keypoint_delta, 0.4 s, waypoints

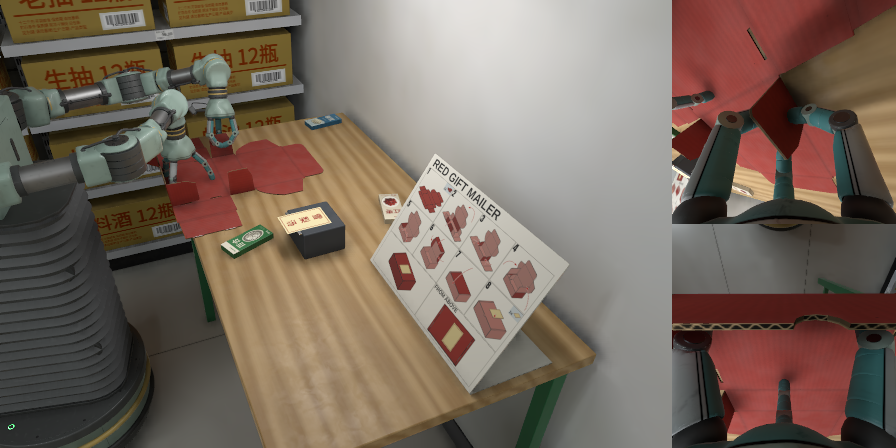R -448 814 1360, 0 100 0, 12 0 99, 142, tips 0 -82 147, 71 42 147, -72 42 146. L -361 790 1543, 4 94 -34, -38 33 87, 1, tips 0 13 140, 6 -3 137, -5 -3 137. Base. Camera 828, 0 58 82, 100 0 0

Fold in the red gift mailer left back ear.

R498520500503501509500499493t500507502i497499501m502499501 L522506469465505557462517563t500491496i489506493m511506493 B500500500
